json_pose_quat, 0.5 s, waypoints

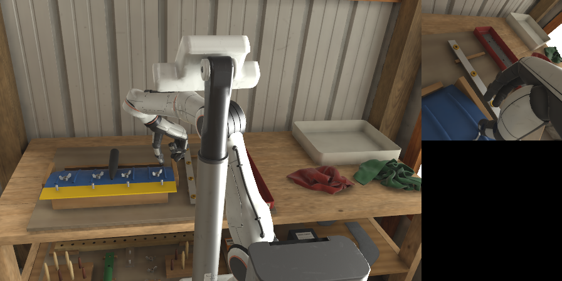R 639 183 133, 0 2 -100, 45 -89 -2, 36, tips 21 38 177, 34 95 178, 9 95 178, -14 57 94, -30 55 84. Base. Camera -583 269 861, 87 -18 -47, -17 -98 6
{"arm": {"position": [0.639, 0.183, 0.133], "rotation": [0.009, -0.973, -0.230, -0.003], "gripper": 0.036, "thumb": [0.021, 0.038, 0.177], "index": [0.034, 0.095, 0.178], "middle": [0.009, 0.095, 0.178], "ring": [-0.014, 0.057, 0.094], "little": [-0.030, 0.055, 0.084]}, "base": [0.000, 0.000, 0.000]}

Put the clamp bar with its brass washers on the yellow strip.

{"arm": {"position": [0.678, 0.116, 0.115], "rotation": [0.002, -0.998, -0.056, -0.002], "thumb": [0.021, 0.037, 0.177], "ring": [-0.014, 0.057, 0.093], "little": [-0.030, 0.056, 0.084]}}
